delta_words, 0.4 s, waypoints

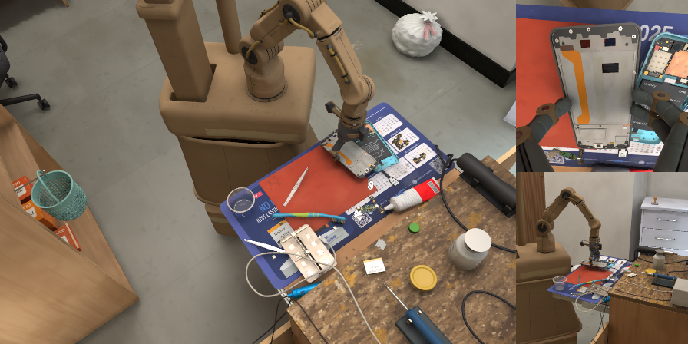R 138 947 620, -2 100 -2, 78 2 63, 59, tips 0 -38 116, 10 35 114, -10 35 114. Camera 981, -9 85 51, 99 10 0

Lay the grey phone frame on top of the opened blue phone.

R right 54 up 2 away 26 cw 12 close 15t500520494i500486496m500486496
